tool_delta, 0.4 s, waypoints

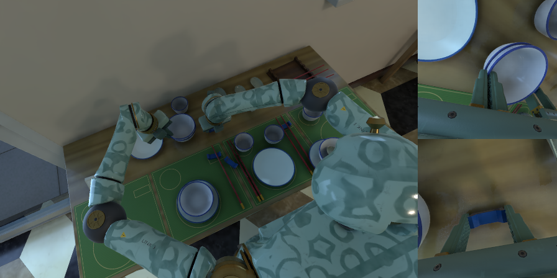R -48 765 433, -10 97 23, 92 0 39, 52. L -217 710 379, 25 95 20, 74 -32 59, 3. Base. Camera 784, -8 89 44, 100 9 0

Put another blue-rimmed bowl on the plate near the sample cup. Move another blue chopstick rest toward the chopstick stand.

R496551473500500500490 L499513465500500501497 B500500500
